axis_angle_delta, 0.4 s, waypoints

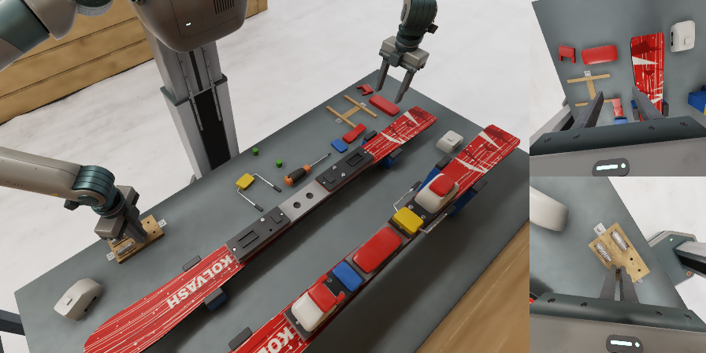R 321 -447 36, 0 0 -100, -71 70 0, 10. L 448 433 146, 0 0 -100, 100 0 0, 68. Base. Camera 833 -361 801, -48 33 -81, 62 78 -4

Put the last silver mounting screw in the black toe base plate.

right position: 1.4 1.6 3.8; rotation: 0.00 0.01 1.00 13.2; gripper: 0.0
left position: 0.0 0.0 0.0
base: 0.0 0.0 0.0
